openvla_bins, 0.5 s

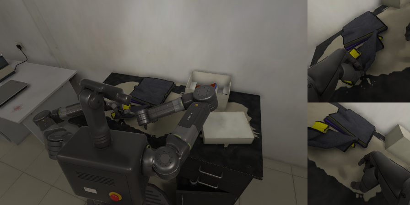R -33 128 1060, -4 67 74, 36 -68 64, 37, tips 14 11 124, 15 83 127, 6 43 74, -10 40 66, -21 39 59. L -209 77 1118, 27 72 64, -36 69 -62, 0, tips 16 -37 126, 18 -53 126, 7 -45 63, -10 -43 56, -22 -42 51. Base. Camera 870, -10 -71 -70

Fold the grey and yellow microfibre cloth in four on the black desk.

138 94 118 142 99 156 100 128 129 128 128 126 128 128 128 128 128 128 128 128 128 128 136 77 104 129 127 129 0 128 128 128 128 128 128 128 128 128 128 128 128 128 128 128 128 128 128
